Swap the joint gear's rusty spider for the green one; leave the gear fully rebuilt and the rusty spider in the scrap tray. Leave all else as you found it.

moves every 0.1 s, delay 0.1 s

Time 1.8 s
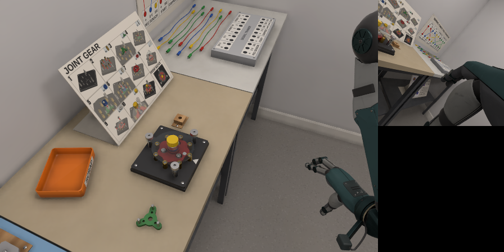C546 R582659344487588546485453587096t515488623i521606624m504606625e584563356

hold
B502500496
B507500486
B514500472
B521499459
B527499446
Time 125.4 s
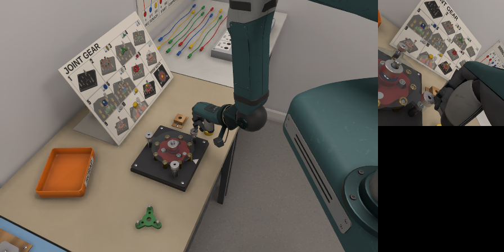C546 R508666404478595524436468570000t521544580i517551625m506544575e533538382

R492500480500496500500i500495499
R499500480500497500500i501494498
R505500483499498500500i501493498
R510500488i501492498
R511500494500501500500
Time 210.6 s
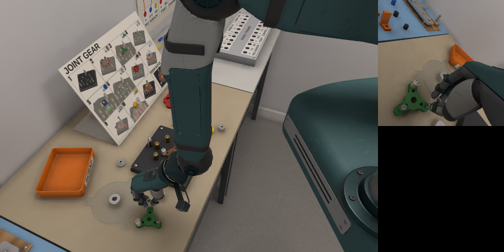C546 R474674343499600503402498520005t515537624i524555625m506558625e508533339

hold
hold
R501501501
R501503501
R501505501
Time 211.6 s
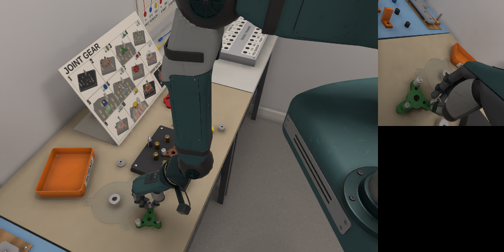C546 R475676343498600503402497520005t515537624i524555625m506558625e507536339

R500508500
R500509500
R500507500
R501504500
hold
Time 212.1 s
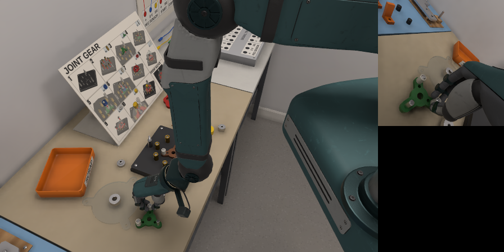C546 R475680343498600503402498520005t515537624i524555625m506558625e507539339

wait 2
Rt500503499i500499500m500498499
R500499500t500499500i500499500m500499500
Rt500498500i500502500m500502500
R500498500t500496500i500505500m500504500
R500492500t500490500i500513500m500512500
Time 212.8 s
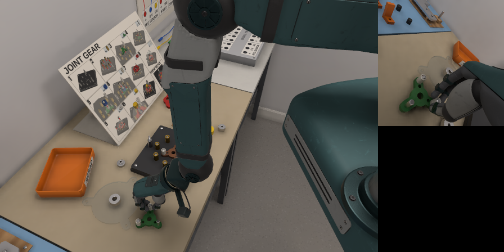C546 R475680343498600503402497520007t515535624i524556625m506559626e507539339

R500485501t500478501i500523501m500522500
R502478505t500474501i500526501m500525500
R504474512501502499500i500519500
R507474525501504499500
R511477537502506499500
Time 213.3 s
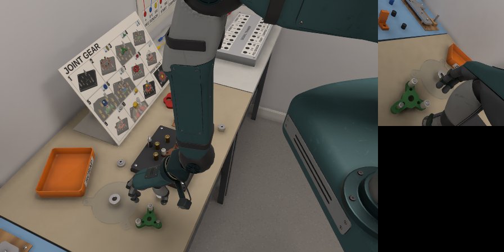C546 R475671346498600504402498521062t515509625i524585626m506586626e509531340

R513482544503507498500
R514487547503507498500
R514492548503507498500
R514497548503507498500
R513502545503507498500
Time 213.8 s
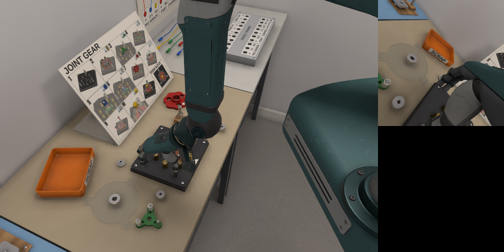C546 R482662367502600508406499533068t515505625i524588625m506588625e516522354

R512507541502506499500
R509512530502504499500
R506514518501502499500
R503509509
hold
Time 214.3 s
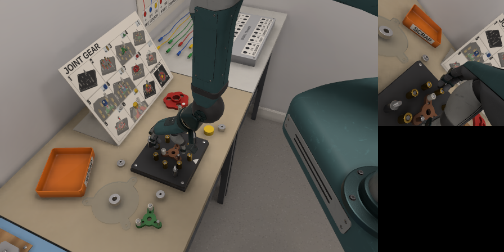C546 R487667384505599511409500541068t515505625i524588625m506588625e520526365

R501500501
hold
hold
hold
R500499500e501500499
Re502500499
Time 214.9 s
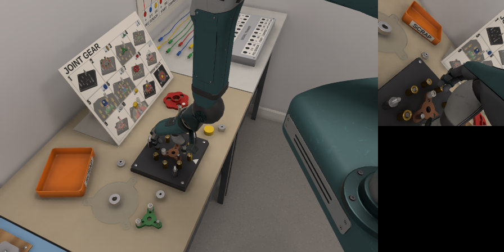C546 R488668385506599511409500541068t515505625i524588625m506588625e521527365

R500499500500500500500e503500498
Re504500498
Re505500497
Re505500497
Re505500497
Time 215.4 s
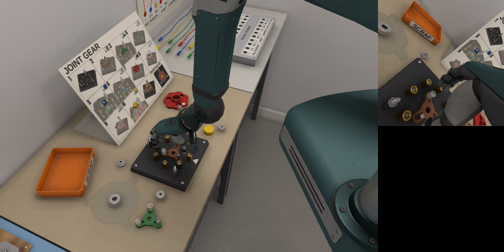C546 R488667385505599511409500541068t515505625i524588625m506588625e522527364

Re506501497
Re507501496
Re507501495
Re507501496
Re506502496
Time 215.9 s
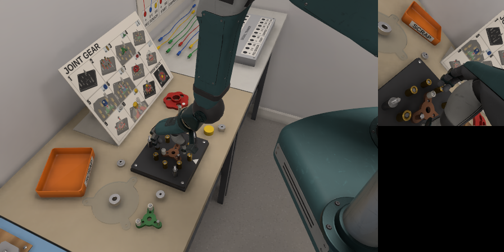C546 R488667385505599511409500541068t515505625i524588625m506588625e525528362

Re505502497
R500501500e504502498
Re503502498
hold
hold
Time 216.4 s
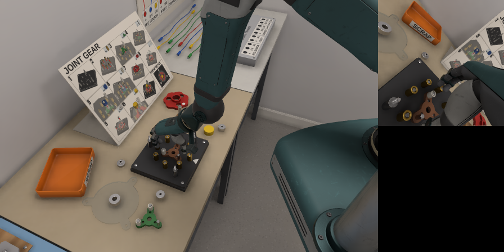C546 R488667385505599511409500541068t515505625i524588625m506588625e528528361

hold
hold
hold
R501508500
R501515500
R500516500
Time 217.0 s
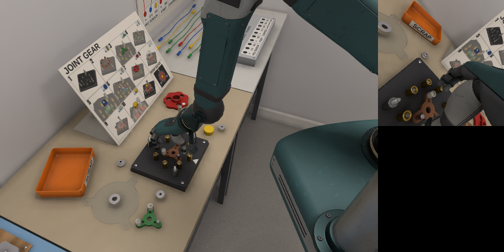C546 R488669385505599511409500541068t515505625i524588625m506588625e527529361

R500513500
R501507499
R501503500
hold
hold
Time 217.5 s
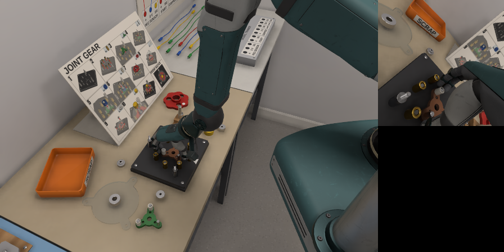C546 R488674385506599511409500541068t515505625i524588625m506588625e525534362

Rt500504500i500495500m500495500
Rt500509500
Ri500495500m500495500
Rt500503500i500495500m500495500
Rt500498500i499499500m500499500
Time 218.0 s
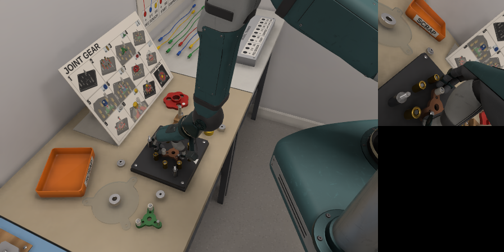C546 R488674385505599511409500541056t515512625i524584625m506583625e525535362

Rt501503500i499498500m500499500
Rt501506499i499498500m500499499
Ri500496500m500497499
Rt500506500i500495500m500496500
Rt500505500i500494500m500495500
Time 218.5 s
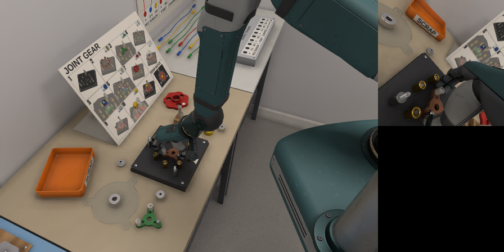C546 R488674385505599511409500541054t515513624i524583625m506582625e525535362

Ri499495500m500496500
hold
Rt501506499
hold
hold
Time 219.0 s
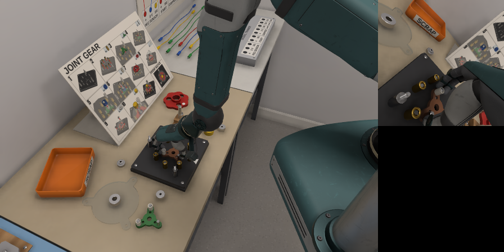C546 R488674385505599511409500541054t515512624i524582626m506581626e525535362

hold
R500499500
hold
R500498500
R501497500
R501496500
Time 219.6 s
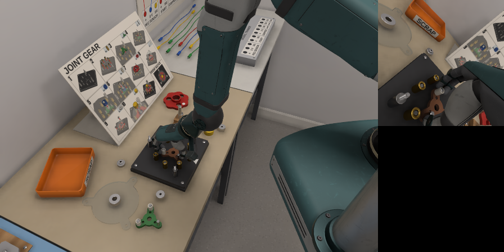C546 R488674385505599511409500541054t515512624i524582626m506581626e525534362

R501495500
R500494500
R500493500
R501492500t500506500
R501491500
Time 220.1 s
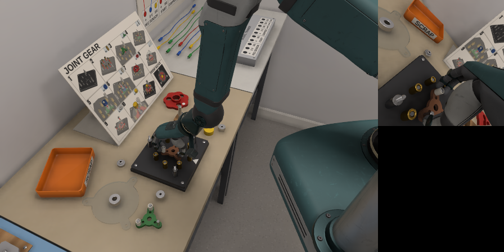C546 R488671385505599511409500541054t515512624i524582626m506580626e526532362

R500491500
R500492500
R500492500
hold
hold
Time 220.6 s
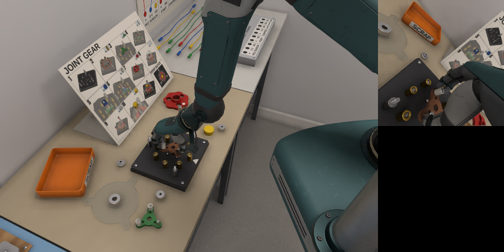C546 R488667385505599511409500541054t515512624i524582626m506580626e528528360

hold
hold
R501491498
R499484494500499500500
R486483487500496500500
R471488482500493500500m501498499
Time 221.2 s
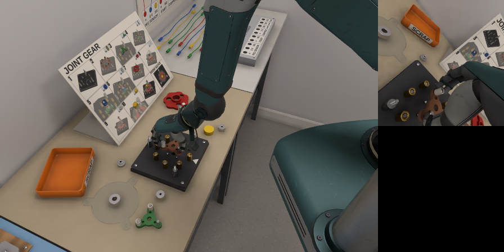C546 R488663384505599511409500541054t515512624i524582626m506580626e529525359

R458493482500492500500t499507499
R450496483500492500500
R448498484500492500500t500507500
R447499485500493500500
R446501487500494501500
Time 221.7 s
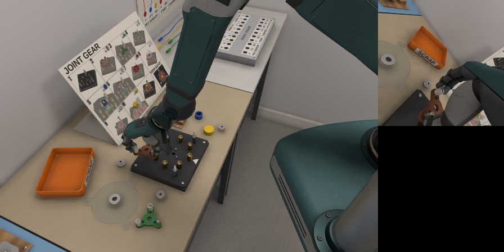C546 R466660376504599512404501528054t514512624i524582626m507581625e524526351

R446502488500494501500
R447503489500494501500
R447503491500495501500
R446505492500496501500m500497500
R447507494500496501500
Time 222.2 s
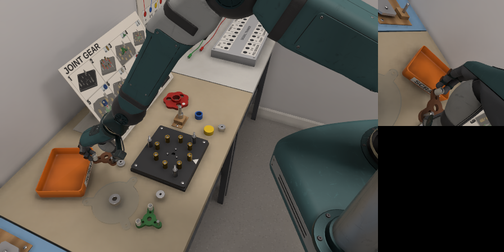C546 R438661371503599512402501518054t514512625i524582626m507581625e515538346

R450509496500497501500
R454509498500498501500
R466510500
R478510502
R490507502t501506499
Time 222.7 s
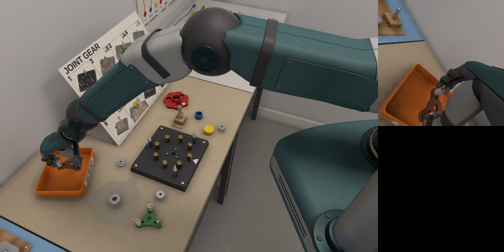C546 R414666370503599512401501513054t514512625i524582626m507581626e509560343

R497502501
hold
Rt501507500
hold
R500501500
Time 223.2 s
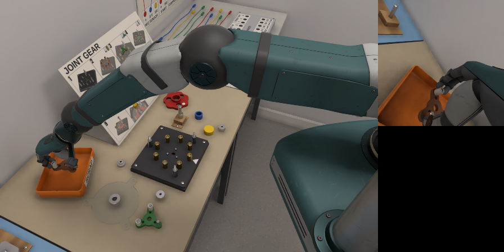C546 R411667370502599512401500513054t515512624i524582626m507580626e508564343

R500507500
R500513500
R500517500
R500518500
R501515500
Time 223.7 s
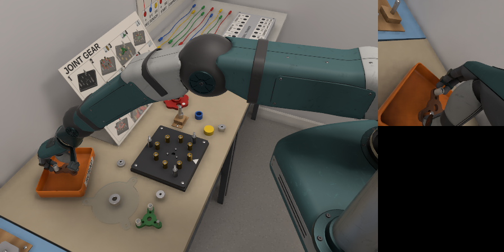C546 R411672370502599512401500513054t515512624i524582626m507580626e508569343

R501512500
R500508500
R500506500
hold
hold
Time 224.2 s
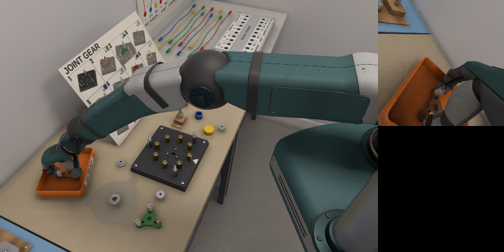C546 R411678370502599512401500513054t515512624i524582626m507580626e508575343

Rt500507499
hold
Rt500505500i499497500m500498500
Rt500502500i500499500m500499500
Rt500499500i500501500m500501500
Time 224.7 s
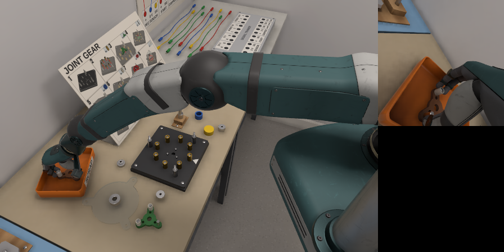C546 R411679370502599512401500513054t515512624i524582626m506580626e508575343

R500499501t500497500i500503500m500503500
R500498500t500495500i500505500m500505500
R500498500t500494500i500507500m500508500
R501498500t500496500i500504500m500505500
Ri500501500
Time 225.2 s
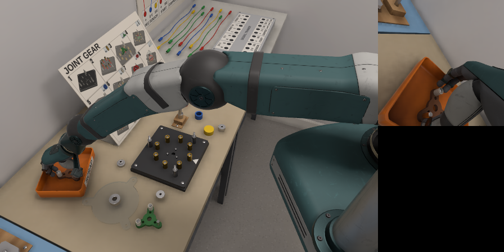C546 R411678370502599512401500513067t515506624i524589626m506587626e508575343

R500498500
R500496500
R500494500
R500492500
R501489499
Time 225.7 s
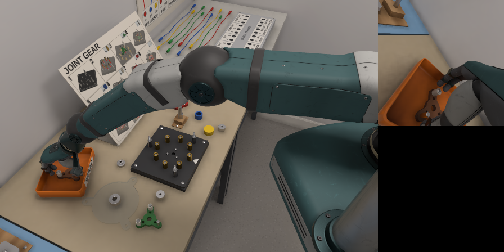C546 R411676370502599512401500513068t515505624i524589626m506588626e508573343

R507483496500499500500
R515478492
R529481484
R540489477499499500500
R546494473
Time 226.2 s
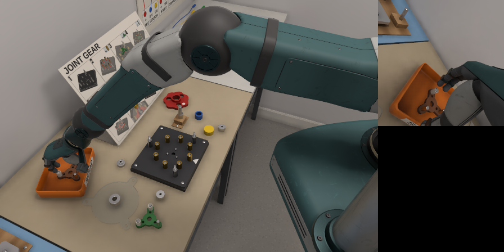C546 R419668365501599512401499512068t515505624i524589626m506588626e509557342

R547497473499499499500
R547499473499499499500
R547501473499498499500
R547502473499498499500
R547503473499498499500
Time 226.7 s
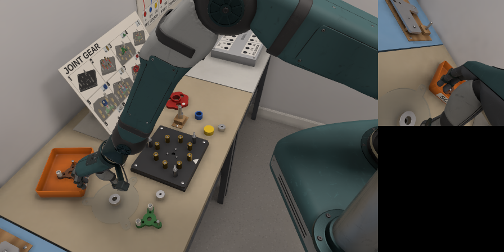C546 R443667351500599511400499509068t515505624i524589626m506588626e513538337

R546504473499498499500
R545506473499498499500
R543508474499498499500
R539510476499497499500
R531511482
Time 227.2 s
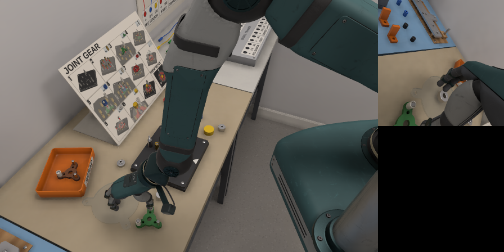C546 R467669337500600509400500505068t515505624i524589626m506588626e515531332

R521511488
R510507493500499500500
hold
hold
hold
R501508500499501500500
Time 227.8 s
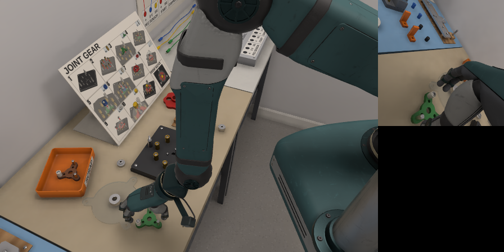C546 R474673332500600509400500503068t515505624i524589626m506588626e514533330

R501515500
R501516500
R500512500
R500507500500500500500
hold
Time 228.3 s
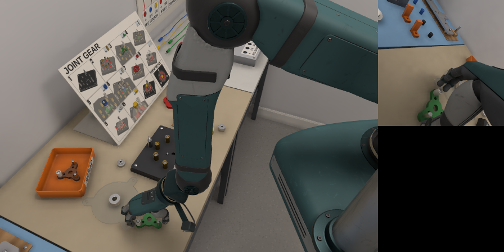C546 R474679332500600508400500504068t515505624i524589626m506588626e511538330

hold
hold
Rt500506500i500490500m500495500
hold
Ri500497500m500495500
Rt500505500i500498500m500495500
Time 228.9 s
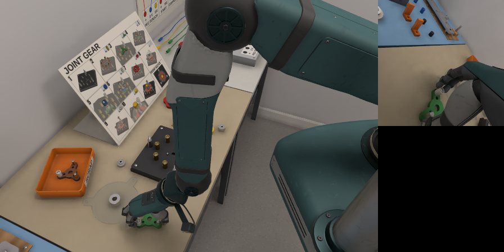C546 R474679332500600508400500504059t515509624i524581626m506585626e511539330

hold
Rt500503500m500499499
Rt500506500i499496499m500498499
Ri499497499
Rt500507500i499496500m500496500
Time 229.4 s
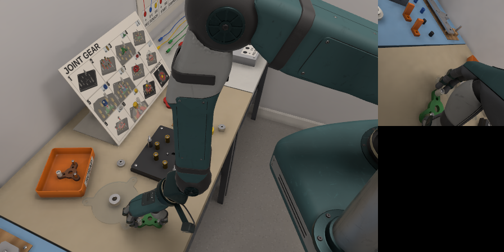C546 R474679332500600508400500504055t515511624i524580626m506582625e511539330

hold
hold
Rm500496499
hold
hold
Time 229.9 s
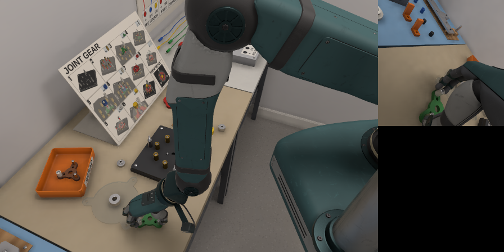C546 R474679332500600508400500504054t515511625i524579626m506582626e511539330

R500500500501498500500
R500500499504494500500
R501499499504494500500
R501498500503496500500
R500496500501499500500
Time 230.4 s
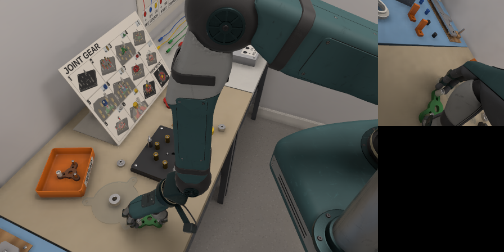C546 R474679332500599512400500498054t515511625i524579626m506582625e511539329

R500494500
R500492500
R500490500
R500491500
hold
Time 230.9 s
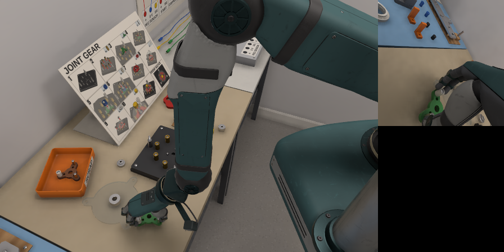C546 R474676332500599512400500497054t515511625i524579626m506582625e512536329

hold
hold
Rt500507499
R501494501
R501485503
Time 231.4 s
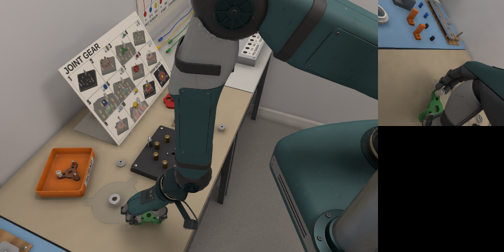C546 R474675332500599512400500497054t515511625i524579626m506582625e513535329

R502476509500502500500
R505469518500505500500
R507468529500507500500
R509472537500509500500
R510479543500511499500
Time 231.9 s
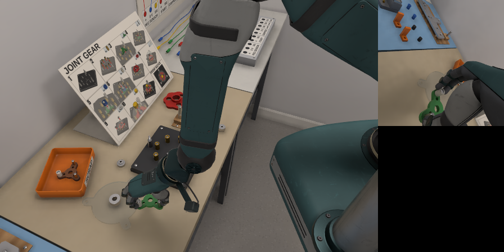C546 R476663339500599513400500503054t515511624i524579626m506582625e520523333

R510485547500512499500
R511491550500512500500
R512495551500512500500
R512500551500512500500
R512505551500512500500
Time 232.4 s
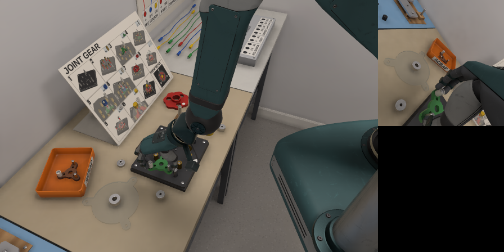C546 R482655363503599512403500524054t515511624i524579626m506582625e528517345

R511512547500510499500
R510519540501508499500
R508523528501506500500
R504524515
R502522505
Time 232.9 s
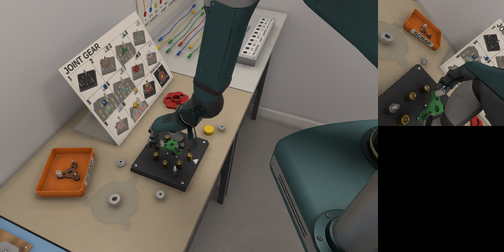C546 R487663383506599511408501540054t515511624i524579626m506582625e529524358

R501517501
R501511501
hold
hold
hold
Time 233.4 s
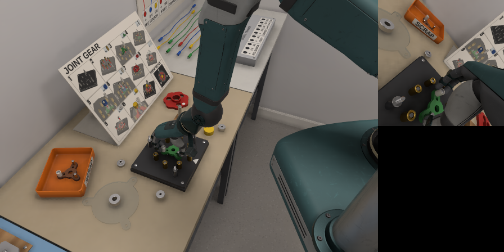C546 R487671385506599511409501541054t515511624i524579626m506582625e527531361

hold
R500503500
R500506500
R500506500t499507500
R500504500
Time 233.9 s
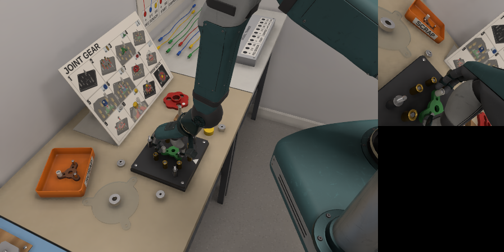C546 R487672385506599511409501541054t515511624i524579626m506582625e526532361

R500502500t500507500
R500501500
hold
hold
hold
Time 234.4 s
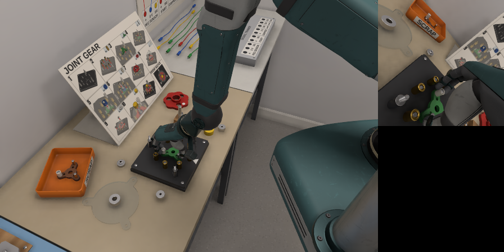C546 R487673385506599511409501541054t514511624i524579626m506582625e526534362

R500501500
R500503500
hold
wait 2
Rt500503500i500499500m500498500
Rt500499500i500499500m500499500
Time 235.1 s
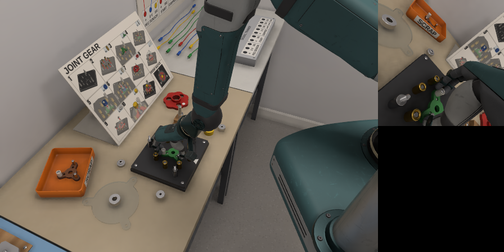C546 R487674385506599511409501541054t514511624i524579626m506582625e525534362

R500499500t500498500i500502500m500502500
R500498500t500496500i500505500m500504500
Rt500494500i500511500m500508500
R501498500t501496500i500511499m500505500
hold
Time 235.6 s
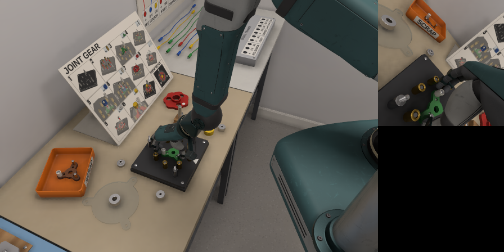C546 R487674385506599511409501541063t514507625i524584626m506586626e525534362

R500498500t501500500i500501500
R500497500i500498500
R500495500
R500493500
R499490499
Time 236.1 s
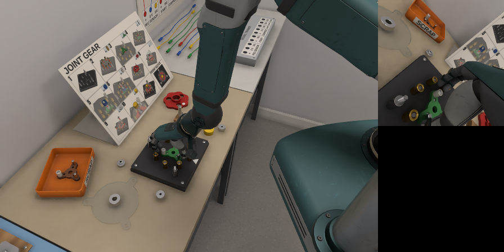C546 R487672385506599511409501541069t515505624i524589625m506589625e526533361

R491485498
R484482497499499501500
R487487498
hold
hold
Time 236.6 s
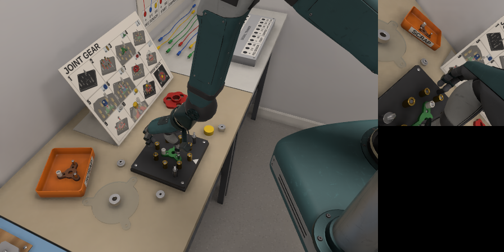C546 R483665384505599510408500540069t515505624i524589625m506589625e527527358

hold
R479497495500498501500t500511500i500487500m500488500
R459495492500496503500t500512500
R450495490499496503500t500511500i500488500m500488500
R449497489499496503500t500510500i500488500m500488500
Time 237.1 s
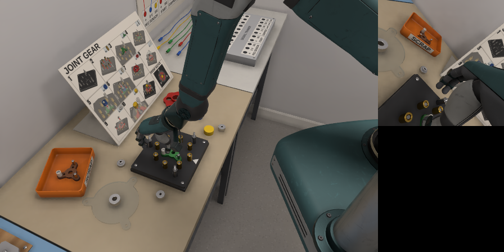C546 R474664383503599510407499537051t515513625i524579625m506580626e525528356

R449498489499497503500t500509500i500488500m500487500
R449499489499497503500t500510500i500495500m500494500
R449500489499498503500t500503500
R449501489499498504500t500504499i500497500m500497499
R450502490499498504500t500504500i500497500m500497500
